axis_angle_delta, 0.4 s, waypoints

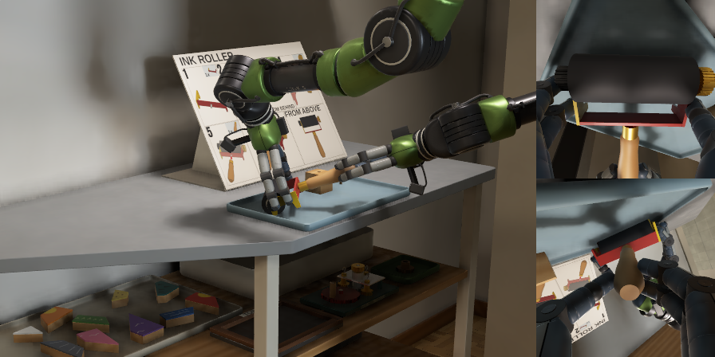R 472 61 79, 75 57 -34, -48 82 30, 19, tips 0 -17 145, 12 20 146, -12 19 146. L 558 137 43, -25 -20 -95, 55 -83 3, 109, tips 0 67 146, 12 -66 147, -12 -52 147. Base. Camera -484 1368 473, 64 -73 -25, -75 -66 1

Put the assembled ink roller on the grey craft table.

right position: -0.1 0.0 -0.1; rotation: 0.75 0.57 -0.35 35.7; gripper: 0.5; thumb: 0.0 0.9 -0.3; index: 0.0 -0.7 -0.2; middle: 0.0 -0.6 -0.2
left position: 0.0 0.0 0.1; rotation: -0.59 -0.31 0.75 0.2; gripper: 9.5; thumb: 0.0 -2.3 0.4; index: 0.0 1.9 0.3; middle: 0.0 2.2 0.0
base: 0.0 0.0 0.0
